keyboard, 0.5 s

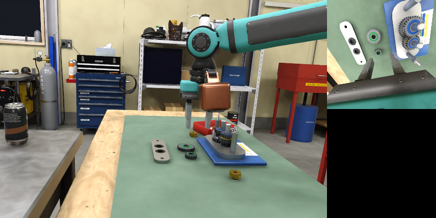R 109 185 696, 0 100 0, 99 0 11, 46. Camera 1098, 1 21 98, 100 -5 0

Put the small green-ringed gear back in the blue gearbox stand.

> a3 f27 s4 x3
